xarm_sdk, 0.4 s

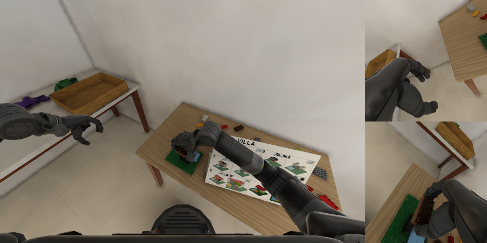R 373 4 185, 0 0 -100, 52 85 0, 58, tips 15 11 125, 24 84 125, 7 84 125, -10 43 56, -22 41 51. L 371 373 312, 0 -1 -100, -97 26 -1, 50, tips 15 -14 124, 24 -79 125, 7 -80 125, -10 -40 66, -22 -39 60. Base. Head 0 47. Camera 71 2 725, 68 0 -73, 0 -100 0
right.set_servo_cartesian([373.0, 4.4, 185.0, -179.8, -0.2, 148.7])
right.set_gripper_position(516)
right.move_thumb(15.1, 11.0, 124.6)
right.move_index(23.5, 84.3, 125.3)
right.move_middle(6.7, 84.3, 125.5)
right.move_ring(-10.0, 43.1, 56.2)
right.move_little(-21.8, 41.3, 50.8)
left.set_servo_cartesian([370.9, 373.1, 312.4, -179.7, -0.3, -105.0])
left.set_gripper_position(445)
left.move_thumb(14.8, -14.1, 124.5)
left.move_index(23.8, -79.2, 125.3)
left.move_middle(6.5, -79.6, 125.5)
left.move_ring(-10.0, -40.4, 66.2)
left.move_little(-21.7, -39.3, 59.6)
base.move(0.0, 0.0, 0.0)
head.move(0.0, 47.0)

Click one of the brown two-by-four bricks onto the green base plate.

right.set_servo_cartesian([372.4, 7.4, 108.1, -179.8, -0.2, 149.2])
right.set_gripper_position(384)
right.move_thumb(16.6, 32.9, 121.6)
right.move_index(22.7, 73.8, 124.6)
right.move_middle(6.5, 72.7, 123.5)
right.move_ring(-10.1, 43.3, 56.1)
right.move_little(-21.4, 41.3, 50.7)
left.set_servo_cartesian([371.0, 373.0, 312.3, -179.8, -0.2, -105.0])
left.set_gripper_position(444)
left.move_thumb(14.8, -13.9, 124.5)
left.move_index(23.8, -79.3, 125.3)
left.move_middle(6.5, -79.7, 125.4)
left.move_ring(-10.1, -40.2, 65.8)
left.move_little(-21.6, -38.7, 59.5)
